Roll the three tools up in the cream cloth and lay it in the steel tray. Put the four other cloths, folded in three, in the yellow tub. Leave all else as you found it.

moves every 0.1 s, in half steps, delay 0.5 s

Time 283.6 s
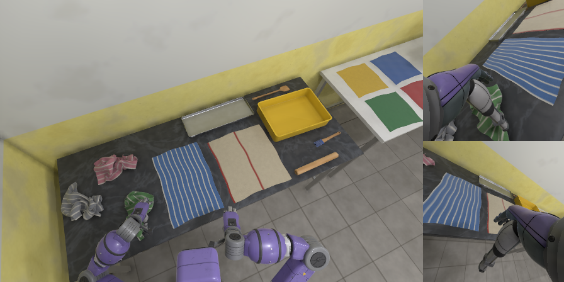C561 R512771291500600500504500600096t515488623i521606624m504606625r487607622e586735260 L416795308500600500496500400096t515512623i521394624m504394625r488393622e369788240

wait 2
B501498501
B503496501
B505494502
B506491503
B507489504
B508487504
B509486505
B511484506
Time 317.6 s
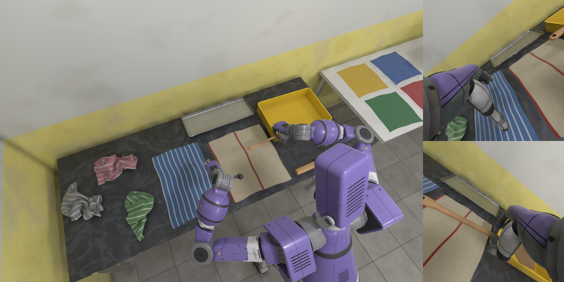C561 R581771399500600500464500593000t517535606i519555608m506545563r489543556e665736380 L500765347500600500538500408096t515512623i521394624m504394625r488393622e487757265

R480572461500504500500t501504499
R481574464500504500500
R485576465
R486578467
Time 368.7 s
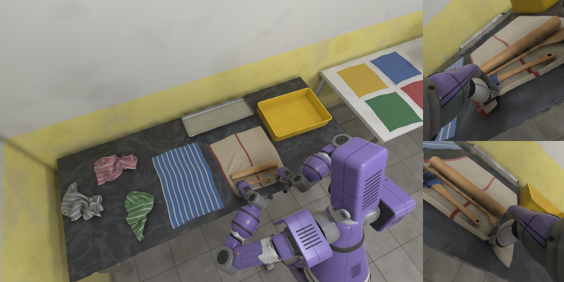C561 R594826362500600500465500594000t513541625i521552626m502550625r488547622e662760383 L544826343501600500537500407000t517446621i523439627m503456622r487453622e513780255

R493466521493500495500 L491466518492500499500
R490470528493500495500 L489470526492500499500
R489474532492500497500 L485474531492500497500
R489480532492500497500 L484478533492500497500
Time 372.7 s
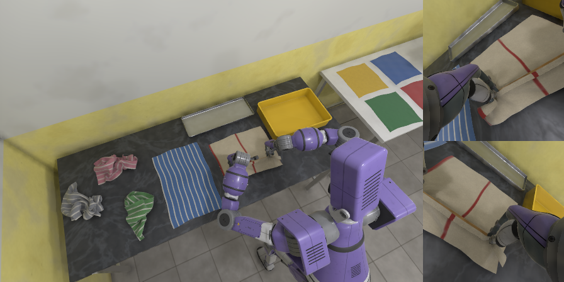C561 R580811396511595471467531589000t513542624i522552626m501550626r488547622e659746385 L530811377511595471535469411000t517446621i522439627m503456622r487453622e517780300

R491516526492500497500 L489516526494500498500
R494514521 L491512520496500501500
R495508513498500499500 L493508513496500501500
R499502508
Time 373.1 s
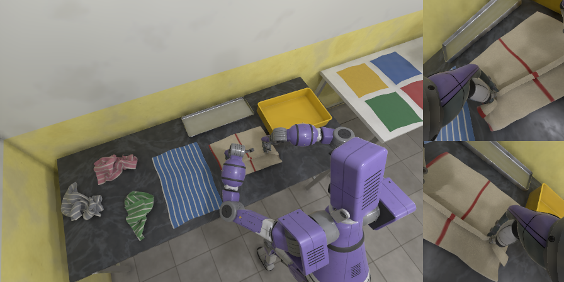C561 R577813404513593464468538587000t513542624i522552626m501550626r488547622e653748385 L528813385514592465534462414000t517446621i522438627m503456622r487453622e520778309

L499502502
hold
hold
hold
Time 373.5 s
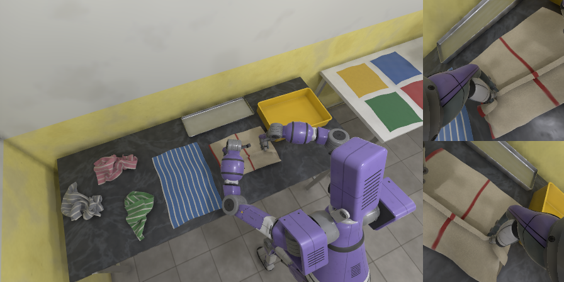C561 R576815408514591461469542585000t513542624i522552626m501550626r488547622e648749383 L526815389515591461533458416000t517446621i522438627m503456622r487453622e523776314

R499502504499500497500 L497502503
R497506508 L495504507498500499500
R495510509496500499500 L494508511
R496512511 L495512513496502499500
R495514513496500499500 L495516513496502499500
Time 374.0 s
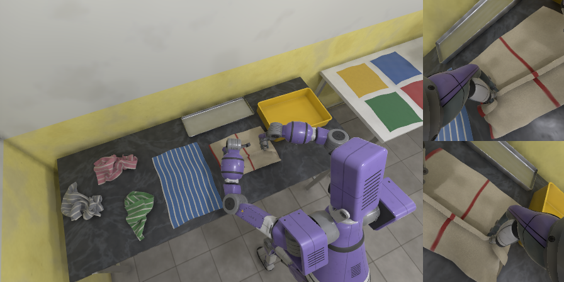C561 R576815408514591461469542585000t513542624i522552626m501550626r488547622e648749383 L526815389515591460533458416000t517446621i522439627m503456622r487453622e523776314

R495518513494498498500 L496518511496500499500
R497522508494500498500 L497520508494500498500
R499522502494500498500 L499522504
R500522500496500499500 L500522500496500499500
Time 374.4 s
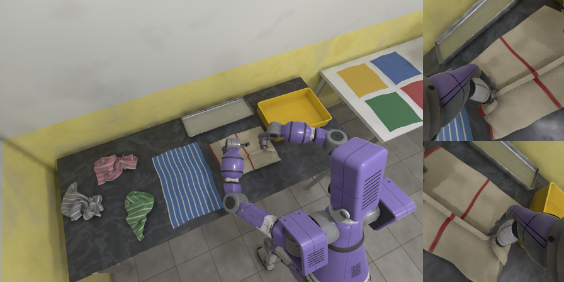C561 R575817410515590459469544584000t513542624i522552626m501550626r488547622e645750382 L525817391516590460533457416000t517446621i522439627m503456622r487453622e524775317

R501522498496500499500 L499522496494500498500
R505518493 L503516492
R507510487498500499500 L505512487
R507504486 L506506483
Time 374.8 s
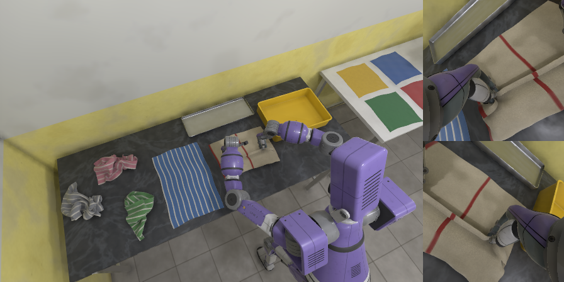C561 R574821412517588455470548583000t513542624i522552626m501550626r488547622e641753381 L525820393517588456532453418000t517446621i522439627m503456622r487453622e527774320

R507502486 L506504483
R505502487 L505504487
R503502491 L501504490
hold
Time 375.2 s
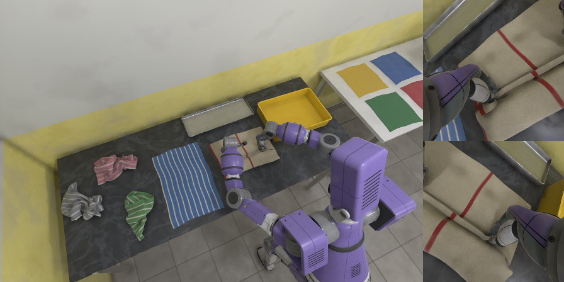C561 R575825411517587453470550581000t513543624i522552626m501550626r488547622e640755380 L525824392518587454531450419000t517446621i522439627m503456622r487453622e527776319

hold
hold
hold
hold
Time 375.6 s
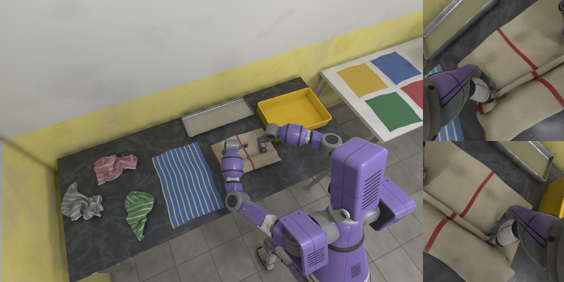C561 R576825408517587453470550581000t513543624i522552626m501550626r488547622e643755381 L526825389518587454531451419000t517446621i522439627m503456622r487453622e526777317

hold
L501504498
hold
hold
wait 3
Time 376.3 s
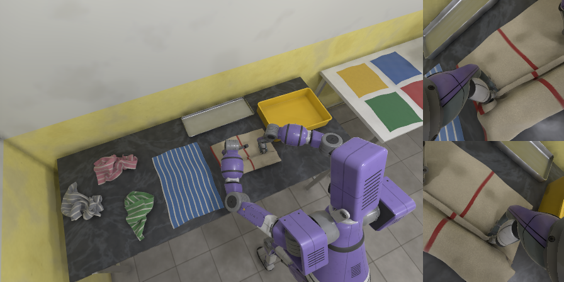C561 R576825407517586453470550581000t513543624i522552626m501550626r488547622e643755381 L526825389518587454531451419000t517446621i522439627m503456622r487453622e526777317

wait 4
R499500502t506534481i497477489m503489494r500501500 Lt503478486i497525489m501504498r500499500
Rt504519491i498489495m503497497r499507501 L500502500t501494496i498515494m500497501r500493500
R499498504t503497498i499505498m502508500r500511501 L499502502t498515502i497503497m500486503r500488500
R498496506t502488500i500511499m502511499r500514500 L498500506t497524504i494497499m500481504r500488500
Rt503486501i500512499m502511499r501511500 L498500506t497527504i497498499m500480504r500492499
Rm501507500r500507499 Lt495529505i496499499m501478505r500494500
R499500502t500496501i500503501m500503501 Lt498511501i498499500m501493501
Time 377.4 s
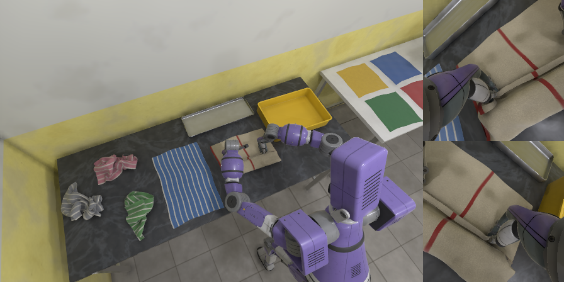C561 R576825408518586453470550581000t513543624i522552626m501551626r488547622e643755381 L526825389518587454531451419000t518445621i528440626m504457622r487452622e526777317

Ri500500501 Lt499504501m500499501
Rt500501500 Lt500498500i501499500m500499500r500501500
Lt501490498i501503499m500501499r500503500
Lt501484496i500506498m500502499
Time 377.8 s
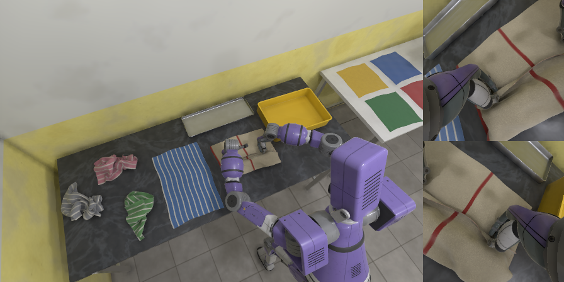C561 R576825408518586453470550581016t515531624i521563625m504563625r488562622e642754381 L526825389518587454531450419015t516467624i522437625m504438625r487439621e527777318

Lt502482495i500508498m500504499r500502500
Lt501486496i500506498
Rm501500500 Lt499510503i500494502m500498501r500497500
Lt499507503i500497501m500499501r500502500
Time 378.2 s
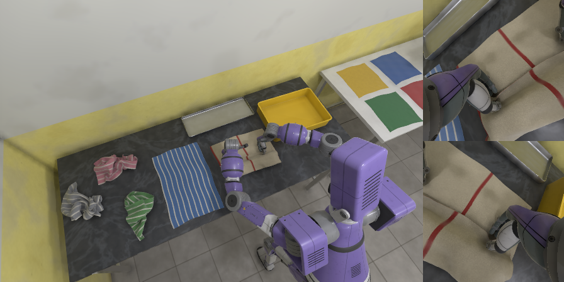C561 R576824409517586453470550581018t515530625i521563625m504563625r487564621e642754381 L526825389518587454531451419022t515473624i521436625m504435625r487437622e527777318

Rt499500500i500501500 Lt500502501i500501500m500501500
Lt500506502i500498501m500500501r500498500
Rm499500500
Lr500496500
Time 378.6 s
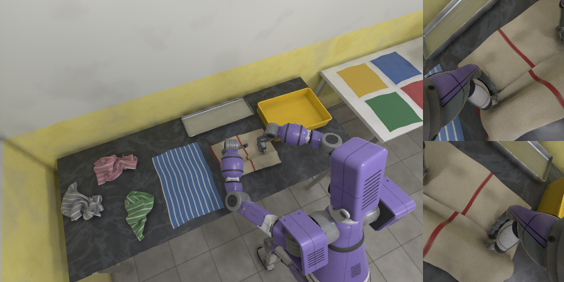C561 R576824409517587453470550581018t515530624i521563625m504563625r487564621e642754381 L526825389518587454531451419001t516456620i521442623m504439624r487440622e527777318

Lt500503500
Rt500499500
R497492501502500501500 L499492504502500501500
R495478507506500502500i501502501 L497476509506500502500
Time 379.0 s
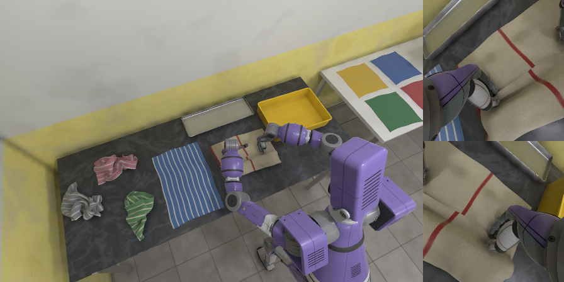C561 R576824409517586453470550581017t515531624i521563625m505563625r487564621e642754381 L526825389518587454531450419012t515465624i521439625m504438625r487439622e527777318

R495462509513500505500i500501500 L495460509511500504500
R495450502521498507500i500499500 L497450503519500507500
R496446492524498509500 L502446494524500511500e469500461
R500448483528498512500 L505448485526500511500
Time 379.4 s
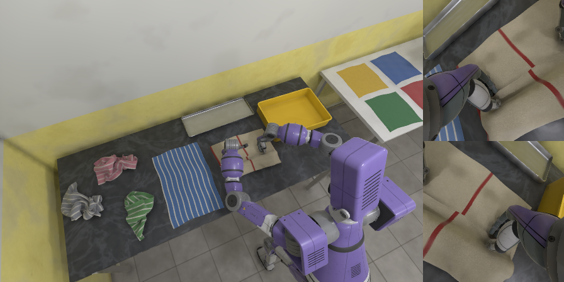C561 R576824409517587453470550581017t515531624i521563625m504563625r487564621e642754381 L526825389518587454531451419017t515470624i521437625m504437626r487436622e526777318

R502454477529498513500 L508454477528500510500
R503462473528500512500 L509462474528500510500
R504474470528500510500 L511474470528500510500
R505486468528498510500 L511488468528500510500
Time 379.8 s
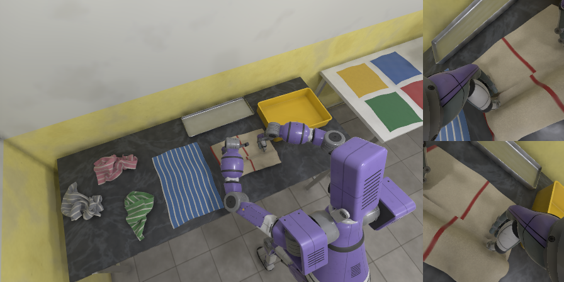C561 R574816410514592464468539586018t515530624i521564626m504563625r487564621e648748383 L525816391514592464533461414018t515470624i521437626m504437626r487436622e522776313

R506494464528498512500 L512496466530500511500
R508500460528500512500 L515500465529500513500
R509504457528500510500 L517502459528500512500
R511506453530500511500 L517506453528500510500
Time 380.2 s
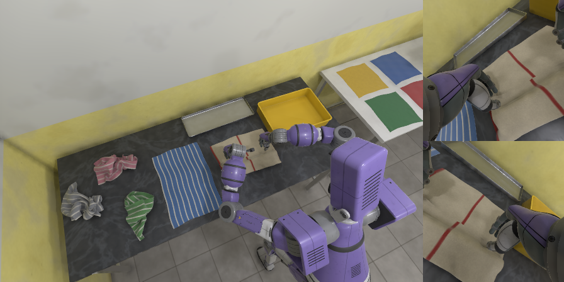C561 R575807406506599484465517592018t515530624i521563626m504563625r487564621e656744385 L526807387506599484535483408018t515470624i521437626m504437626r487436622e516779301

R513508447530500511500 L518510449530500511500
R515512441529500513500e482516496 L521514448529500513500
R514516443526500511500e470508496 L523516449528500512500
R513518447524500509500e451488495 L519516452524500509500
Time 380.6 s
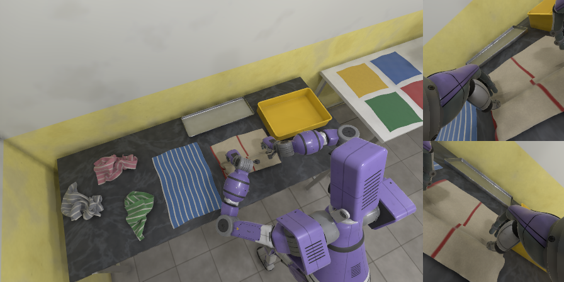C561 R576806399498600506464494593018t515530624i521563626m504563625r487564621e659745386 L529806381497600506536507407018t515470624i521437626m504437626r487436622e514783285

R512518455521500507500e437468492 L517518457519500507500
R508514467515500505500e438462490 L513514469515500505500
R507510481508500503500e457474491 L509510482509500503500
hold
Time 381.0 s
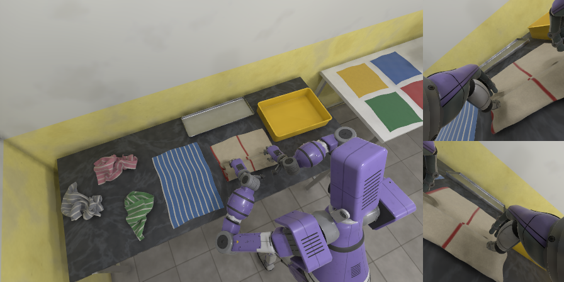C561 R578807388489595528465470589018t515530624i521563626m504563625r487564621e656748385 L533807371489596528534530411018t515470624i521437626m504437626r487436622e514785266

hold
hold
hold
R499500504t500495500i500506500m500506500r500505500 L499500502t500505500i500495500m500494500r500495500
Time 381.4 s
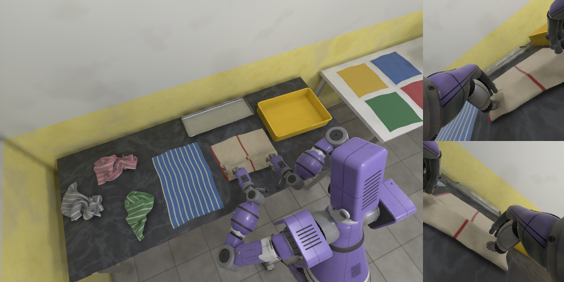C561 R580811380484590540467457584018t515530624i521563626m504563625r487564621e644742383 L536810363485590540532543416018t515470624i521437626m504437626r487436622e516785255

R497500508t500489500i500511500m500512500r500511500 L498500506498500499500t500511500i500489500m500489500r500489500
R497500509498500499500t500485500i500516500m500516500r500512501 L496500511496500499500t500515500i500485500m500485500r500486500
R495498513496502499500t500483500i500517500m500517500r500514501 L495500513496500499500t500517500i500483500m500484500r500484500
R496498516494502498500t500482500i500517500m500517500r500516500 L495500515496500499500t500518500i500483500m500483500r500483500
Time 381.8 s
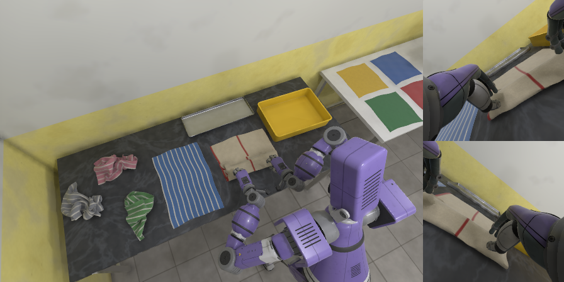C561 R580811380484590541467456584018t515530624i521563626m504563625r487564621e644742383 L536811363485590541532544416018t515470624i521437626m504437626r487436622e516785255

R496500516494500498500t500482500i500517500m500517500r500518500 L494500517494500498500t500518500i500483500m500482500r500482500
R496500516495500496500t501484500i500517500m500517500r500519499 L493500519494500498500t500516500i500483500m500482500r500485499
R494500517t501485498i500512499m500515500r500517499 L492500516494500498500t500513499i500491500m500487499r500489499e494496521
R494500517494500498500i500508498 L493500514494500498500i500494499r500492500e495496520
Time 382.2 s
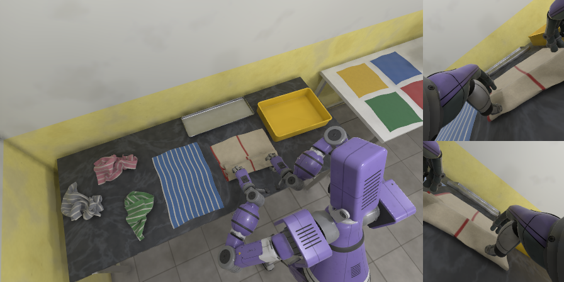C561 R580811382485591539467458585050t515515624i521580626m504580625r487578622e645741384 L535811365485591539533542415049t515485624i521421626m504421626r487421622e516785258

R496500516494500498500i500504499r500505500 L495502515494500498500e497498520
R497500514494500498500 L496502516496500499500
R496502511494502498500 L495500515496500499500
R496502511494502498500 L495502513494500498500
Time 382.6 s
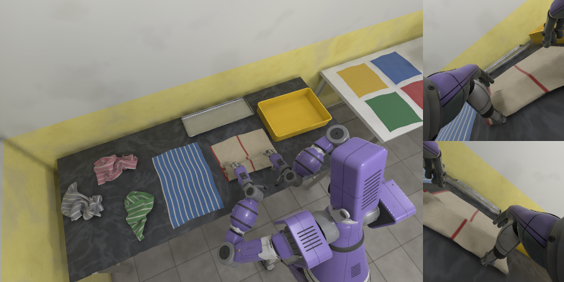C561 R579811385487592536467461586094t515493624i521602625m503602626r487602622e647739384 L534811368486593535533538414092t515506624i521399626m504399626r487401621e515786262

R496500511494500498500 L496502511494500498500
R498500512494500498500 L496504511494500498500
R497504509494500498500 L497504509494500498500
R497508508494500498500 L497508509494500498500
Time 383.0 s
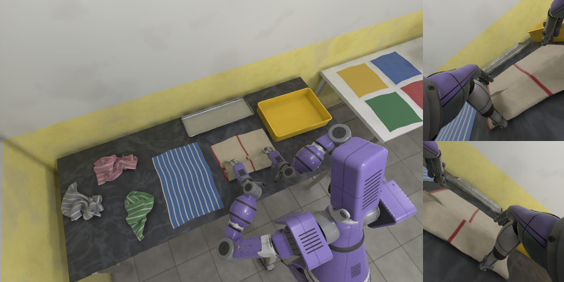C561 R578811388488594532467466588096t515488623i521606624m503606626r487607622e648738384 L533811371488594532534534412096t515509624i521397625m504397625r487396622e515786266

R497512508494500498500 L497510509494500498500
R500514506496502499500 L497514508494500498500
R500516506496502499500 L498516506
R499514504496500499500 L499514504497500497500
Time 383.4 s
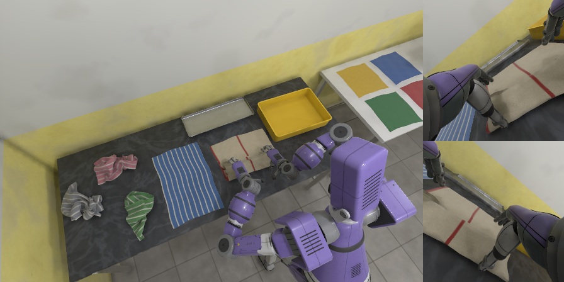C561 R577812390490595528467470589096t515488623i521606624m503606626r487607622e649737385 L532812373489595528534530411096t515509624i521397625m504397625r487396622e515786270

R499512502496500499500 L499512504
R499510502 L499508504498500499500
R499508502498500499500 L499506502
hold
